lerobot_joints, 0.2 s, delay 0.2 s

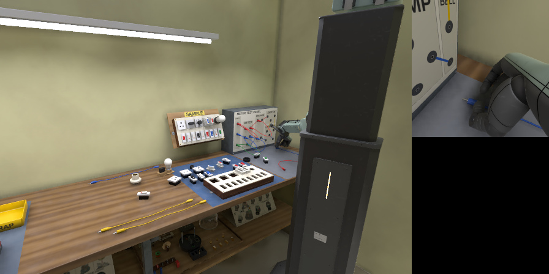R joints -51 25 52 -36 -44 89, 564 496 20, 11 40 -91, 98 -20 3, 9, tips 23 36 129, 24 76 130, 8 52 90, -13 49 80. Torso joints 766. Base. Camera -1071 -144 551, 74 62 -26, 65 -76 0
{"j1.pos": -50.9, "j2.pos": 25.0, "j3.pos": 52.3, "j4.pos": -35.7, "j5.pos": -43.5, "j6.pos": 89.2, "grip.pos": 8, "thumb_x.pos": 22.5, "thumb_y.pos": 36.3, "thumb_z.pos": 128.8, "index_x.pos": 23.6, "index_y.pos": 76.3, "index_z.pos": 130.4, "middle_x.pos": 8.0, "middle_y.pos": 52.4, "middle_z.pos": 89.8, "ring_x.pos": -13.2, "ring_y.pos": 48.6, "ring_z.pos": 79.9, "t1.pos": 765.9, "forward.pos": 0.0, "left.pos": 0.0, "turn_left.pos": 0.0}

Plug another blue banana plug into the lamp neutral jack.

{"j1.pos": -51.2, "j2.pos": 28.9, "j3.pos": 41.2, "j4.pos": -41.3, "j5.pos": -38.2, "j6.pos": 96.8, "grip.pos": 8, "thumb_x.pos": 22.4, "thumb_y.pos": 35.8, "thumb_z.pos": 129.1, "index_x.pos": 23.2, "index_y.pos": 76.2, "index_z.pos": 130.7, "middle_x.pos": 7.9, "middle_y.pos": 52.9, "middle_z.pos": 89.8, "ring_x.pos": -13.2, "ring_y.pos": 48.6, "ring_z.pos": 80.2, "t1.pos": 765.8, "forward.pos": 0.0, "left.pos": 0.0, "turn_left.pos": 0.0}
